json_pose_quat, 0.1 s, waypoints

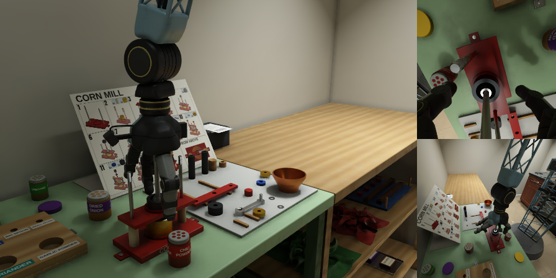R 694 -81 97, 1 1 -100, 75 -67 0, 105, tips 0 -65 176, 30 124 157, 0 63 178, -30 125 157. Camera 320 546 431, 37 -89 -28, -92 -38 -1
{"arm": {"position": [0.694, -0.081, 0.097], "rotation": [0.005, -0.912, -0.409, -0.007], "gripper": 0.105, "thumb": [0.000, -0.065, 0.176], "index": [0.030, 0.124, 0.157], "middle": [0.000, 0.063, 0.178], "ring": [-0.030, 0.125, 0.157]}}

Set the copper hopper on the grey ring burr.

{"arm": {"position": [0.682, -0.101, 0.166], "gripper": 0.106, "thumb": [0.000, -0.066, 0.176], "middle": [0.000, 0.064, 0.178]}}
